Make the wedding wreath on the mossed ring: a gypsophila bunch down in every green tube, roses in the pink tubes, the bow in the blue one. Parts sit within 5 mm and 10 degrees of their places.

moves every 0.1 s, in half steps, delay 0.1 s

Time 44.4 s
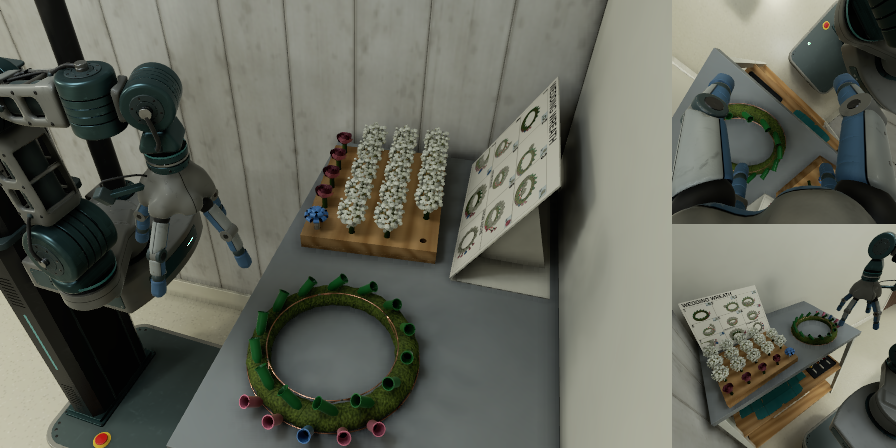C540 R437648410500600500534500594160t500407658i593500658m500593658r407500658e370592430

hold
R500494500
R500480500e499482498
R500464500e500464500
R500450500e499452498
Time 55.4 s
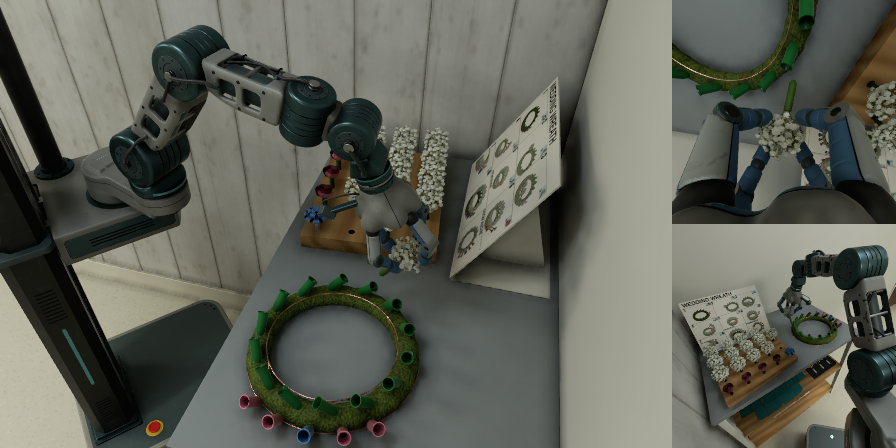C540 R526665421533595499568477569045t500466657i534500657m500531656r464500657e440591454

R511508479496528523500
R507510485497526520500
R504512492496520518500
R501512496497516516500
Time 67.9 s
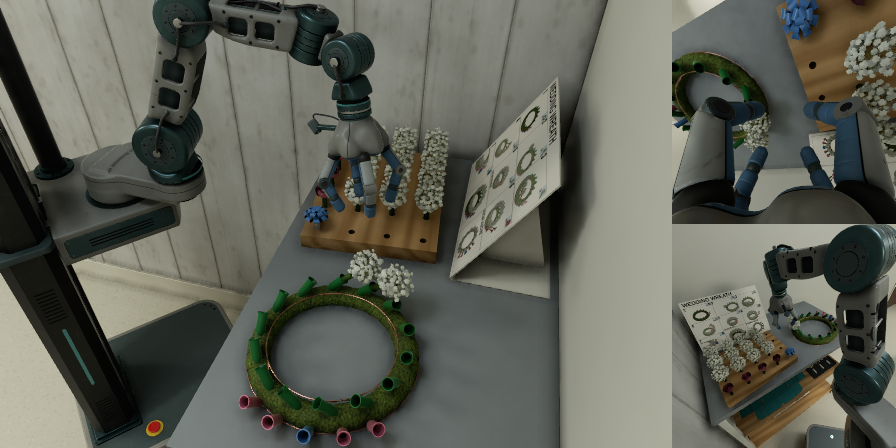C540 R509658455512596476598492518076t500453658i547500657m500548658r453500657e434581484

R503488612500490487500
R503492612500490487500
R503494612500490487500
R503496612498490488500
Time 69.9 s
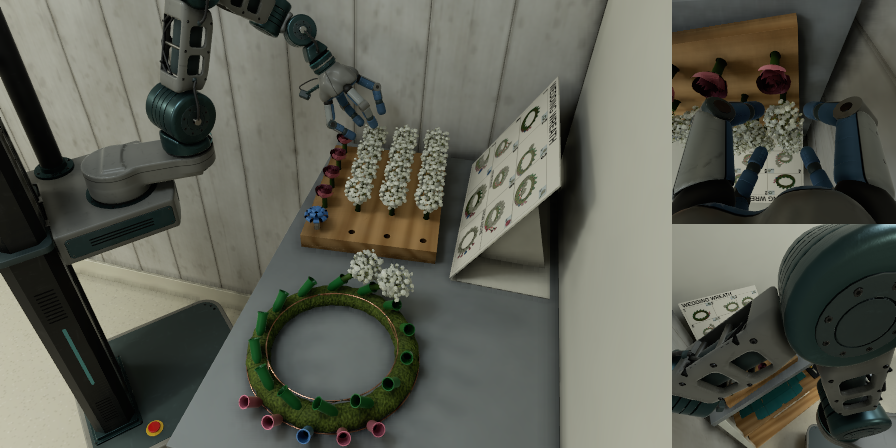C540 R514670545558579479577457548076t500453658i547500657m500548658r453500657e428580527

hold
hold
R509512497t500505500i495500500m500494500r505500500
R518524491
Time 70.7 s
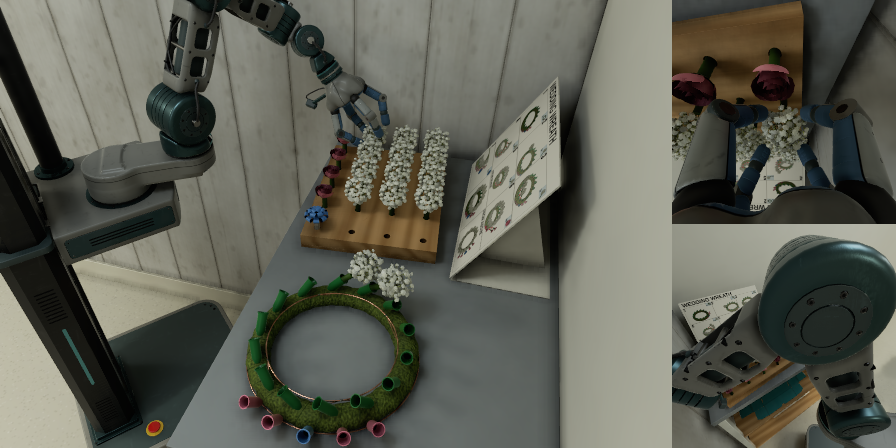C540 R518676542557579479577457548060t500460658i541500657m500540658r459500657e432582528

R506506498t500506500i495500500m500494500r505500500
R500502500499500498500t500506500i495500500m500494500r505500500
Rt500506500i495500500m500494500r505500500
Rt500500499i501500500m500499499r505500500
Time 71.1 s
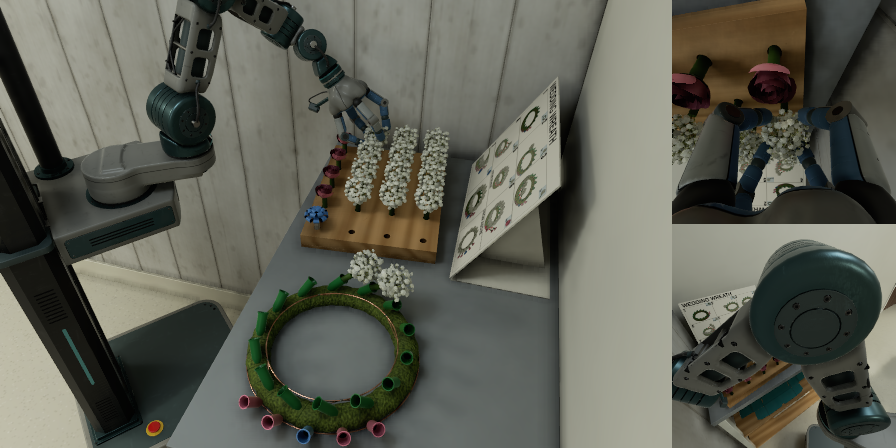C540 R519677542558579479576456548050t500466658i536500658m500535658r465500657e434583529

Rt500502499i499500500m500496499r501500500
R500498500t500508497i490500497m500487496r509500497
R500490500t500514495i480500493m500479492r517500493
R500478500t500518493i475500490m500474489r523500490
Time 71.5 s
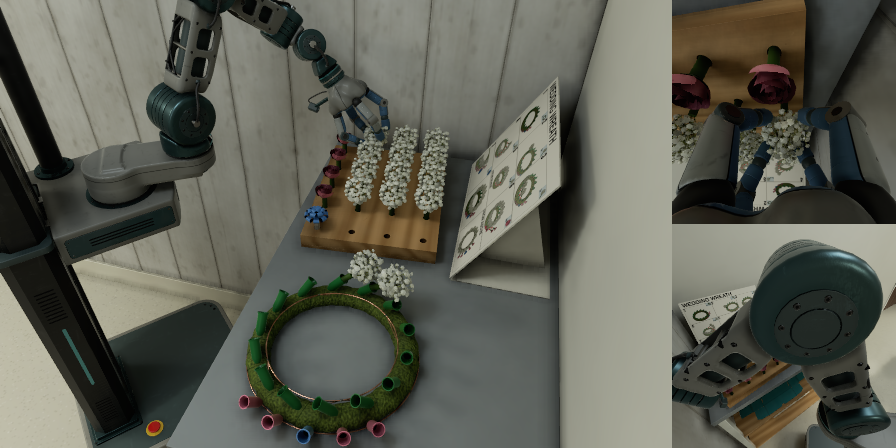C540 R519677542558579479576456548048t500466658i536500658m500534658r467500658e434583529

R500462500
R497446499503500501500t500516494e480490473
R480432492507502508500e467484457
R465424479512506515500e458480443
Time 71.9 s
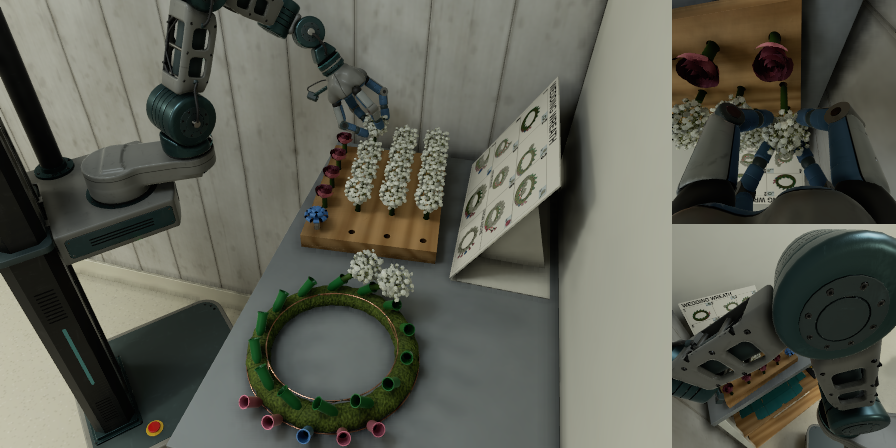C540 R518668542557579480577457547045t500468657i534500657m500532658r468500657e431581526

R458424456511506524500e458482439
R461432429507504531500
R469448409501504532500
R477462396494502530500
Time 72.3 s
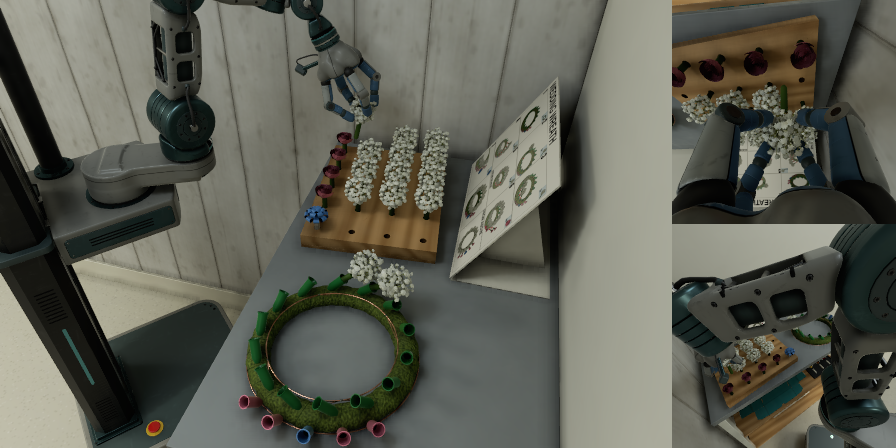C540 R510653531542589484585468542045t500468657i534500657m500532658r468500657e422577513

R484474391489502528500
R489484387486502524500
R492492386485502523500
R494498385482502521500
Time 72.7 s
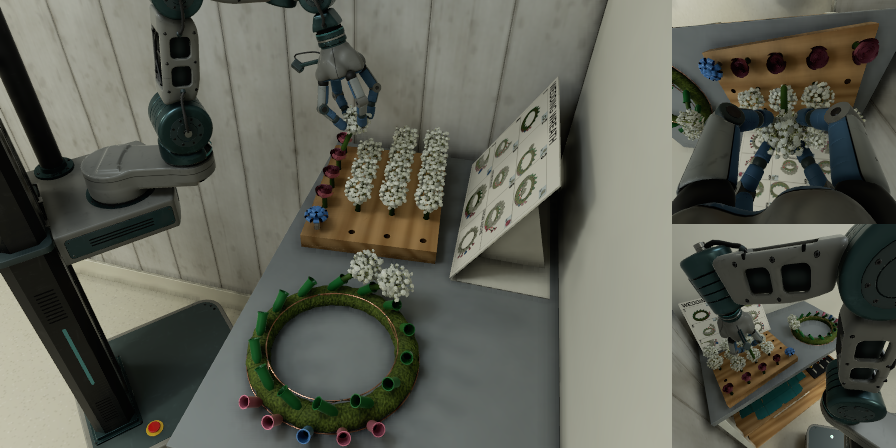C540 R506648509525594476589487543045t500468657i534500657m500532658r468500657e423577507

R494504385482502520500
R495512387481502518500
R497516386481502518500
R499520386480502516500
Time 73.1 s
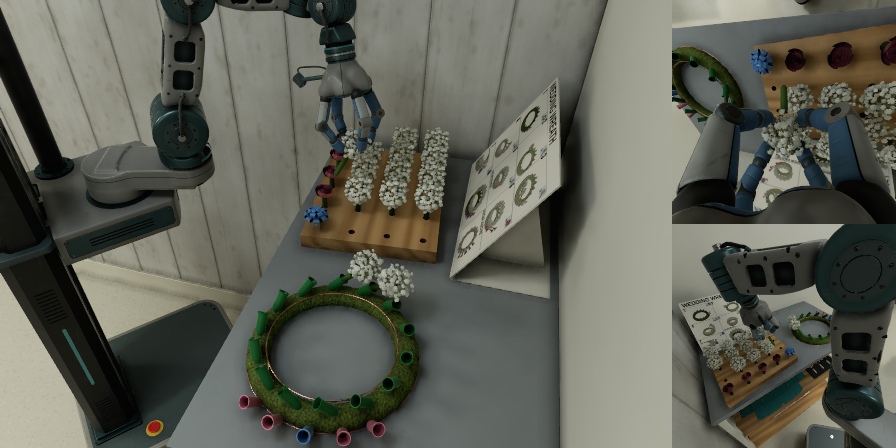C540 R505649488514593467590502544045t500468657i534500657m500532658r468500657e430579504

R497524388481502513500
R494528389483502513500
R492534390483502513500
R493540394483502513500
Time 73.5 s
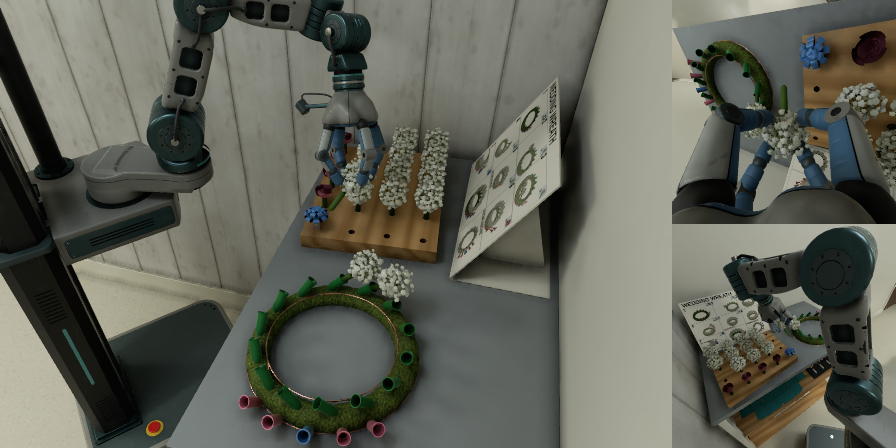C540 R504654461503589454589518541045t500468657i534500657m500532658r468500657e437581500

R492544403483502511500
R488544415484502510500
R486542433488502507500
R488538449491500505500
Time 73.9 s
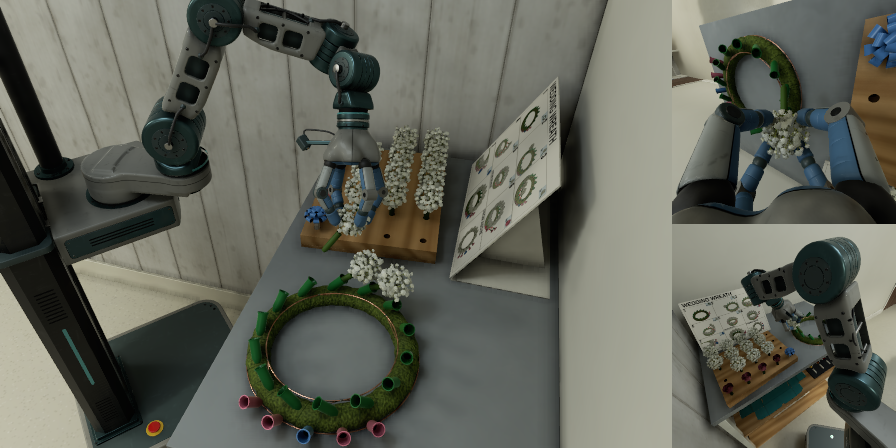C540 R502663442495583445588530537045t500468657i534500657m500532658r468500657e445584494

R488530468494500502500
R491522482496500501500
R493510492
hold
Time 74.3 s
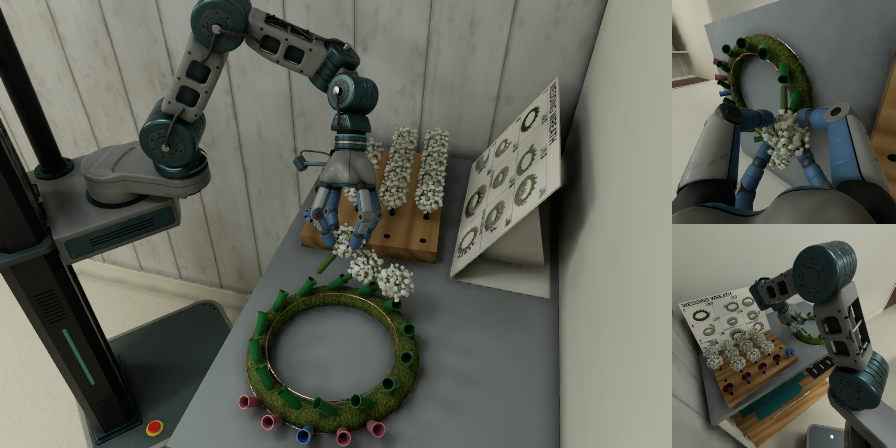C540 R499669435493581442587533536045t500468657i534500657m500532658r468500657e447586490

hold
hold
R499504496
R495510493503502501500
R491514493
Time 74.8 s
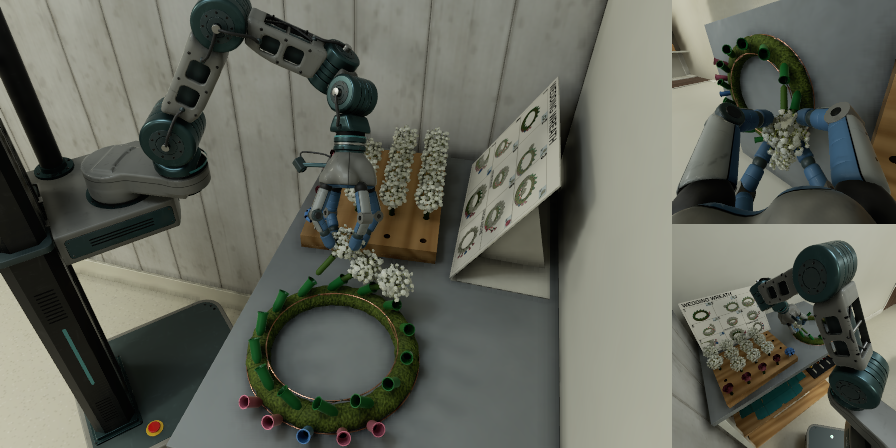C540 R499669435493581442587533536045t500468657i534500657m500532658r468500657e447586490

R487514494t500515495i476500490m501476490
R485512495m501476490
R487514494m501476490
R485518493m501476490
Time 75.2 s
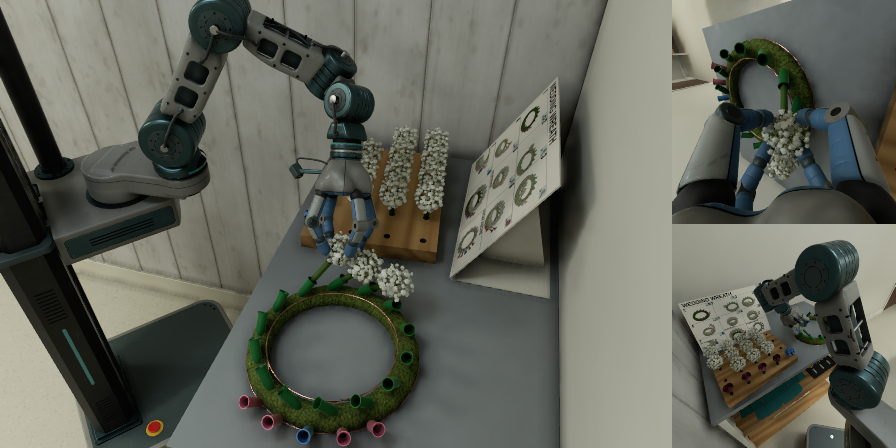C540 R497672434492582443588533535045t500468657i534500657m500532658r468500657e446586489

R482520492m501476490
R482516492m501476490
R487512494m501476490
R492508496m502476490
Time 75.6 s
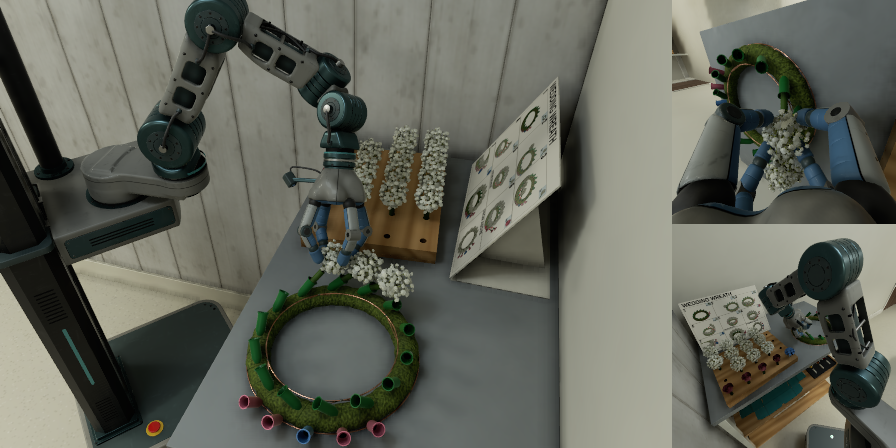C540 R493676432492581443588533535045t500468657i534500657m500532658r468500657e445585488

Rm502476490
Rm502476490
Rm502476490
Rm502476490
Rt500508497i488500495m501487495r511500496
R501498502t500501500i499500500m500501500r499500500
R501496502t500498500i502500500m500502500r498500500
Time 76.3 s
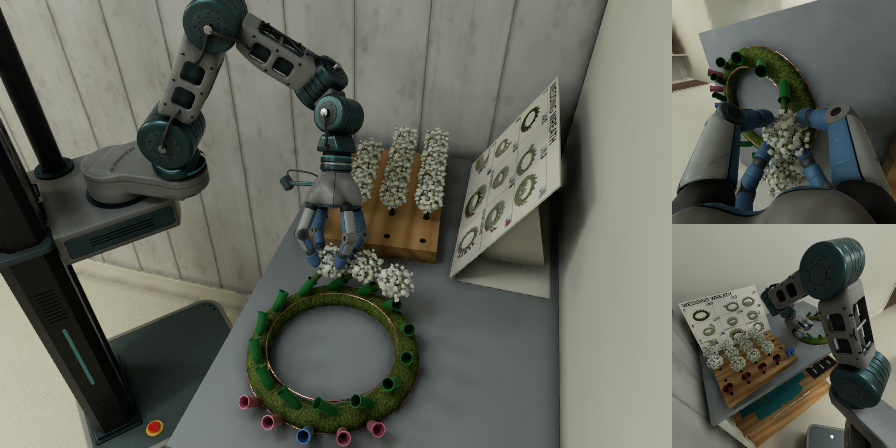C540 R492677432492582443588533535045t500468657i534500657m500532658r468500657e445585487

R501496504t500496500i504500500m500504500r496500500
R501494504t500489500i510500500m500510500r490500500
R500490506t500485499i514500499m500514499r486500500
R501480515t500490500i509500500m500510499r490500500
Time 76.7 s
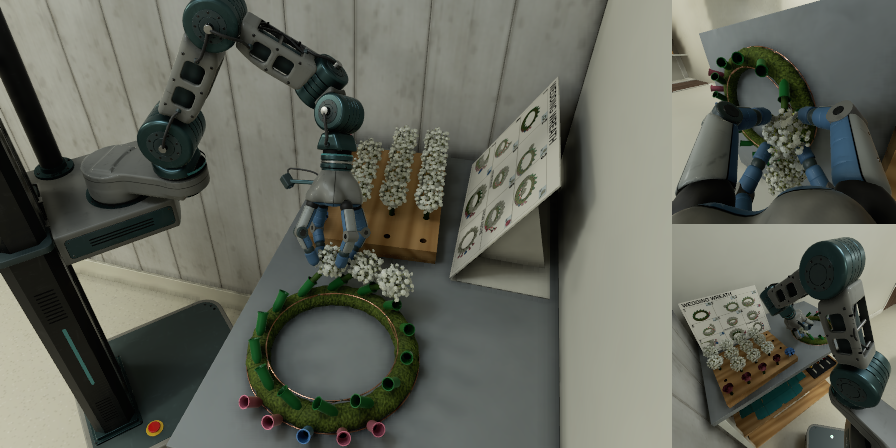C540 R493676432492582443588533535052t500465658i537500657m500536658r465500657e445585488

R503466525i504500500
R507460542503500497500m500501500
R513460564509498490500e466484517
R515466582514498486500
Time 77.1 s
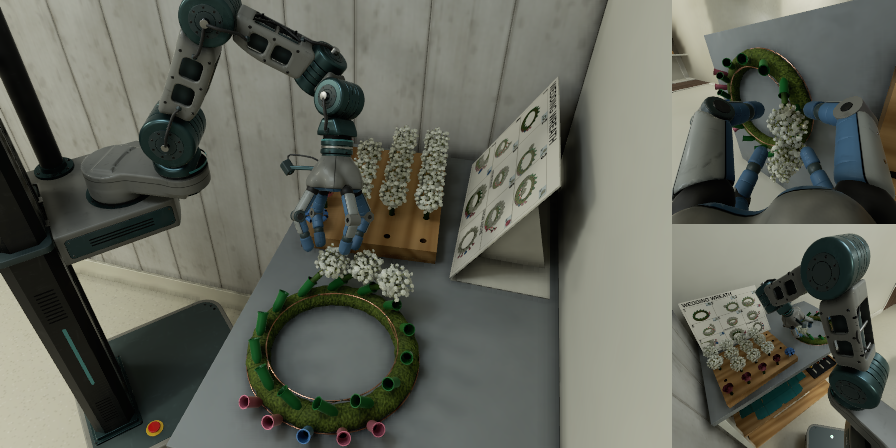C540 R493670437493582443588532536076t500453657i548500657m500547657r453500657e442583491

R515474594518498485500
R519482604520496484500
R520486608521496482500
R520488608521496482500
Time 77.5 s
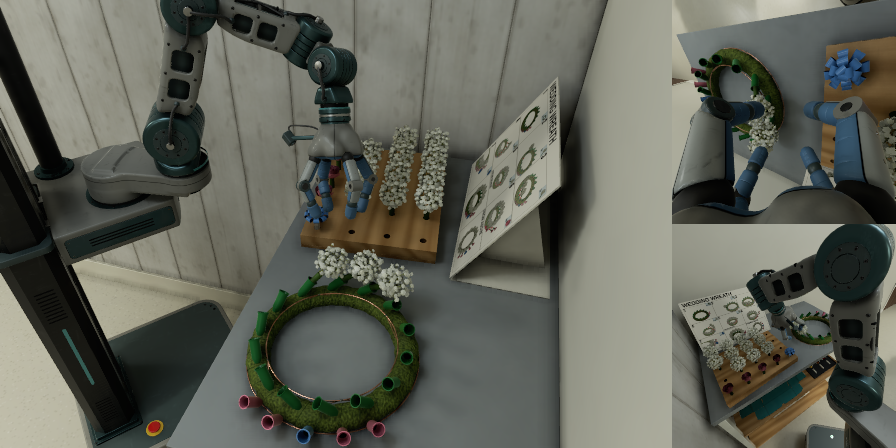C540 R497664457504588453590518540076t500453658i547500657m500547657r453500657e433579495

R520492608520496484500
R523496609520496486500
R522498607522498485500
R522500601522498484500
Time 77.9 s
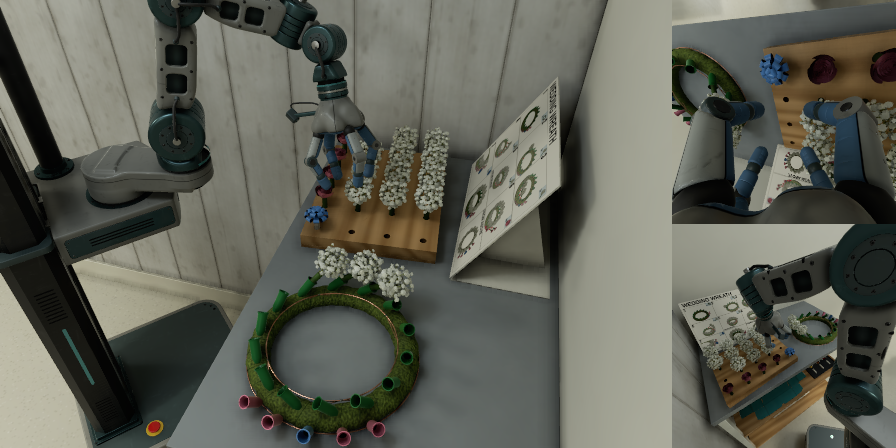C540 R501663477515592464590503544076t500453658i547500657m500547657r453500657e426578500

R520504595522496484500
R519510580520496484500
R516516562519496487500
R513520540516498490500
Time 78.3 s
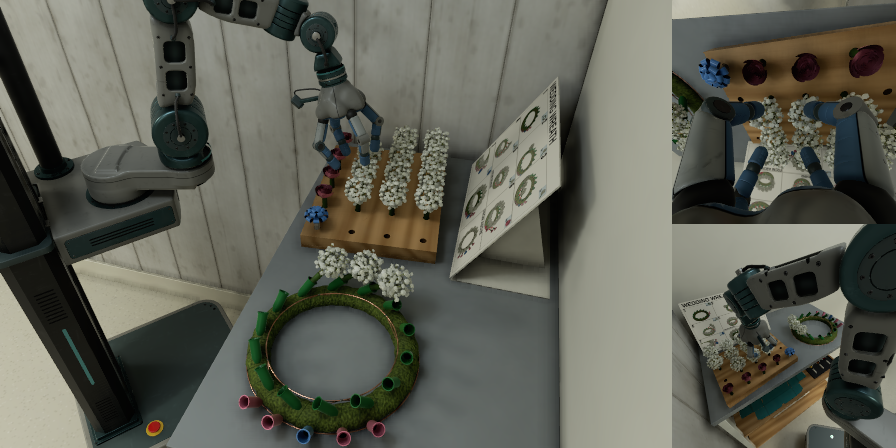C540 R506663498526594478588486545076t500453658i547500657m500547657r453500657e423577502

R508520521512498493500
R505516507
hold
R502502499502500499500
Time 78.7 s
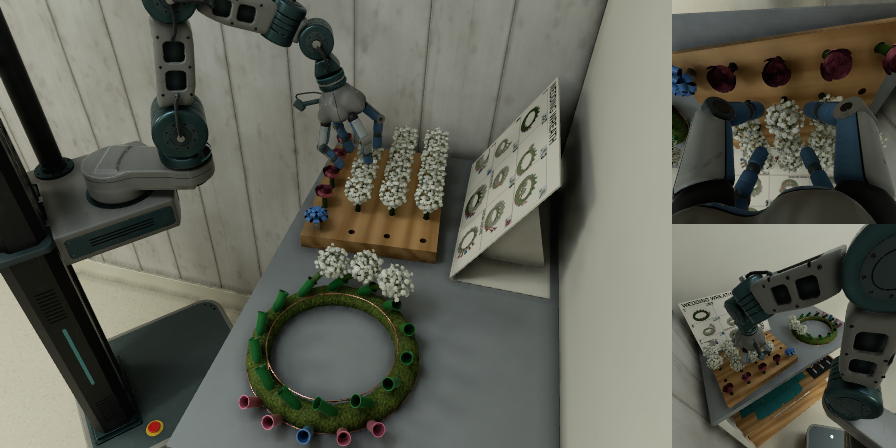C540 R508667506532594488587476544076t500453658i547500657m500547657r453500657e423577502

hold
R499500498
hold
hold
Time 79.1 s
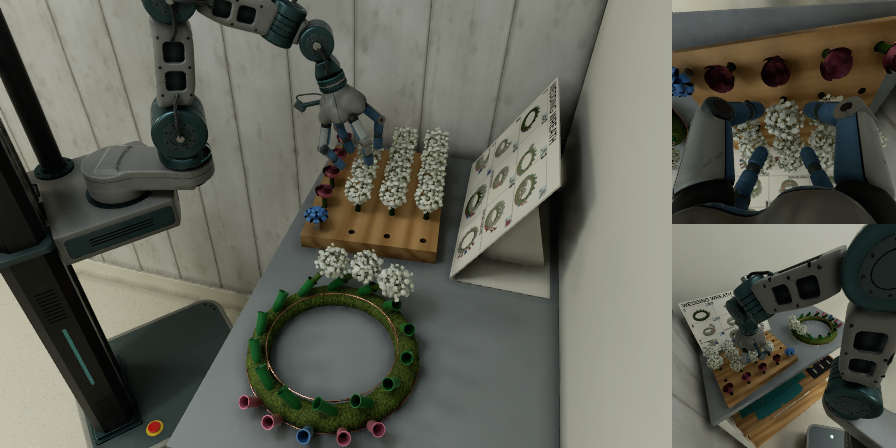C540 R508668506532594489586476544076t500453658i547500657m500547657r453500657e423577501

R506516498t500505500i495500500m500495500r504500500
R509532495499498498500
R512540493t500505500i495500500m500495500r504500500
R511534494t500505500i495500500m500495500r504500500
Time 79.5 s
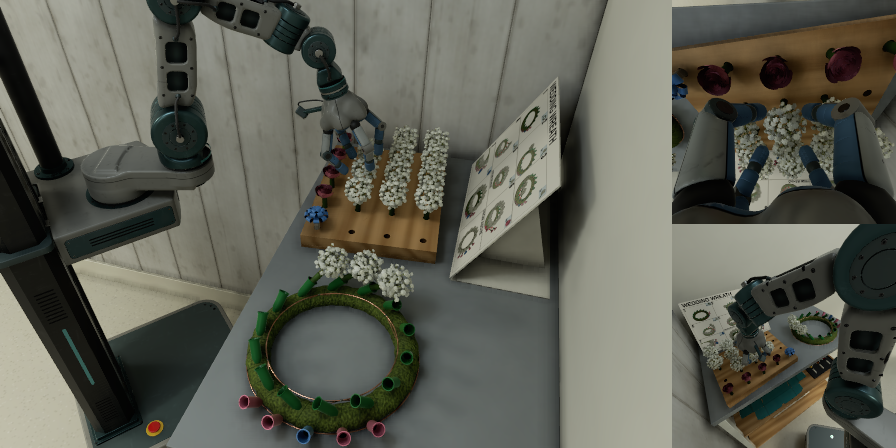C540 R509672505533594488586475545068t500457658i544500657m500544657r456500657e425577502

R508526497t500505500i495500500m500495500r504500500
R506518498t500505500i495500500m500495500r504500500
R504510499t500505500i495500500m500495500r504500500
Rt500505500i495500500m500495500r504500500
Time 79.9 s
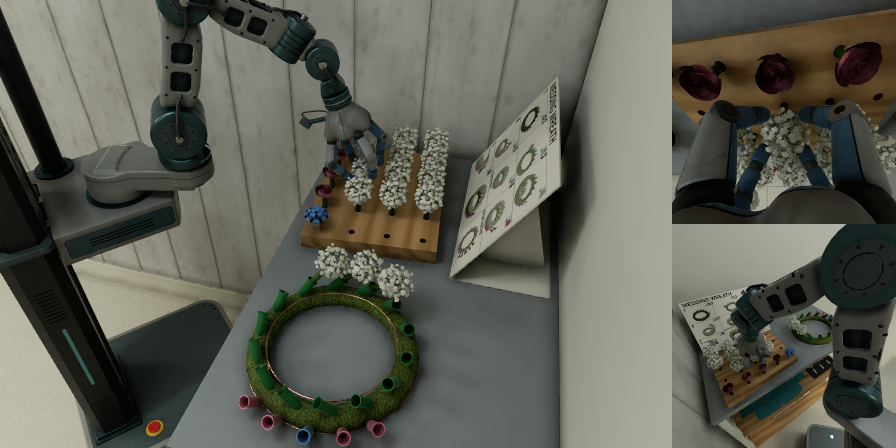C540 R511677505533594489586475545058t500462658i539500657m500539657r460500657e429578502

Rt500505500i495500500m500495500r504500500
Rt500505500i495500500m500495500r504500500
Rt500500499i500500499m500501500r504500500
R500498500t500504499i494500498m500494498r505500499
R500490500t500510496i485500494m500485494r513500495
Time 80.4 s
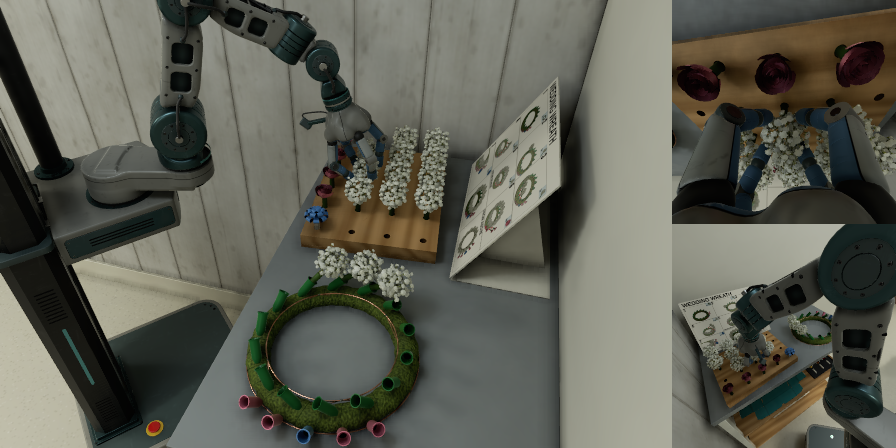C540 R511677505533594489586475545049t500467658i534500658m500535658r464500657e429578502

R500476500t500515494i477500491m500476490r521500491
R498460501t500515494i477500491m500476490r522500491
R496446499501500502500
R480432492508496504500
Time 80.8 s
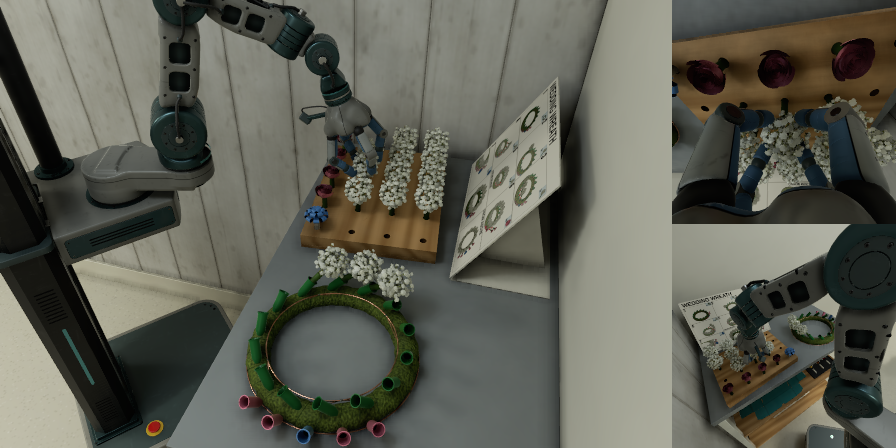C540 R511673505533594489586475545045t500469657i533500657m500533657r466500657e427578502

R464426477517490505500
R453430447521484505500
R454442421521480510500e449498431
R460460402515476512500
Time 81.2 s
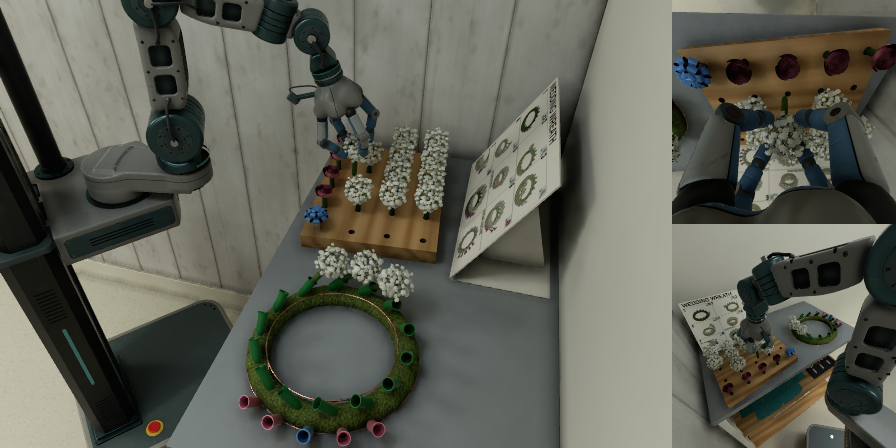C540 R505658500531595499583473548045t500469657i532500657m500533657r466500657e415577494

R466476391507476512500
R471490387498478513500
R476500387492478514500
R480510388485478516500
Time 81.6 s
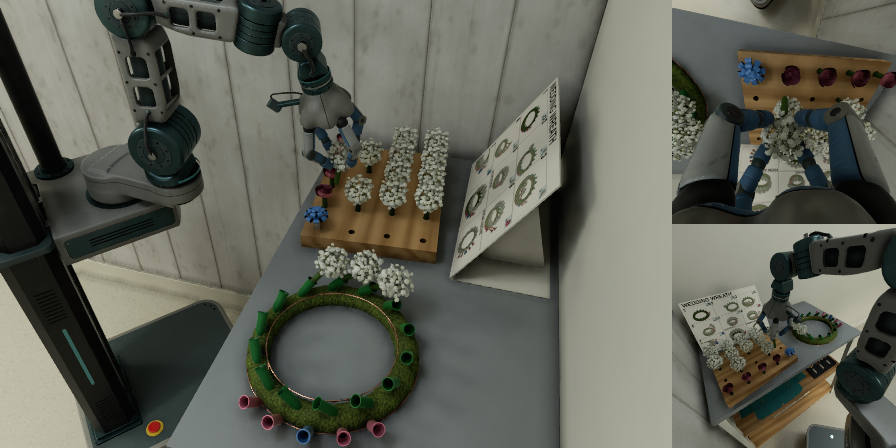C540 R497652479523597508577477560045t500469657i532500657m500533657r466500657e412577483

R482516392478478516500
R483520402475480518500
R482524411470482517500
R483526423466484519500
